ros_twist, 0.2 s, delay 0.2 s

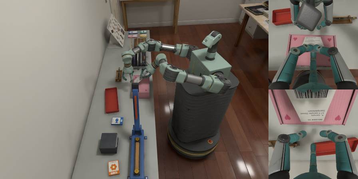R 613 -227 131, 0 0 -100, 73 69 0, 44, tips 0 -30 146, 26 15 146, -26 15 146. L 505 -201 158, 66 -20 -72, 11 -93 36, 2, tips 0 9 145, 7 -4 145, -9 -5 145. Base. Camera 785 979 1175, -12 -71 -69, -97 23 -7

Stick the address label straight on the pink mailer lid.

right_twist: {linear: {x: -0.081, y: 0.021, z: -0.055}, angular: {x: 0.00, y: 0.01, z: -0.04}}
right_gripper: {position: 0.045}
right_thumb: {thumb_x: 0.000, thumb_y: 0.000, thumb_z: 0.000}
right_index: {index_x: 0.000, index_y: 0.000, index_z: 0.000}
right_middle: {middle_x: 0.000, middle_y: 0.000, middle_z: 0.000}
left_twist: {linear: {x: -0.038, y: 0.013, z: -0.054}, angular: {x: 0.00, y: 0.00, z: 0.00}}
left_gripper: {position: 0.000}
left_thumb: {thumb_x: 0.000, thumb_y: 0.000, thumb_z: 0.000}
left_index: {index_x: 0.000, index_y: 0.000, index_z: 0.000}
left_middle: {middle_x: 0.000, middle_y: 0.000, middle_z: 0.000}
cmd_vel: {linear: {x: 0.000, y: 0.000}, angular: {z: 0.00}}
